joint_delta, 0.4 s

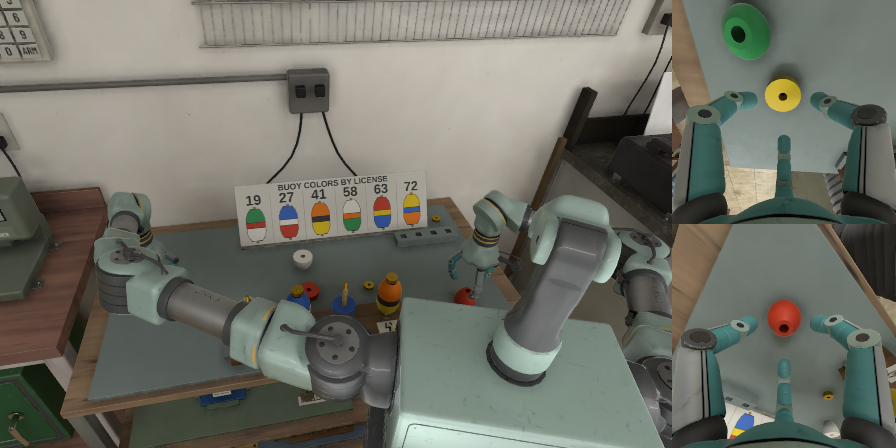R joints 83 23 -89 94 -131 108 94, 510 -75 87, 0 0 -100, -53 85 -1, 68, tips 0 -42 146, 36 21 147, -36 21 147. L joints 102 81 -118 56 -108 93 -88, 358 723 85, -1 0 -100, 83 -55 -1, 68, tips 0 42 146, 37 -21 147, -36 -21 146. Torso joints 289. Base. Camera -291 187 890, 77 10 -63, 15 -99 3

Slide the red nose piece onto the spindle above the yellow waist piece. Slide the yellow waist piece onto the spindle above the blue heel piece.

R500500500500500500500501t500499500i501500500m499501499 L490495501490510492515501i500500500m500500500
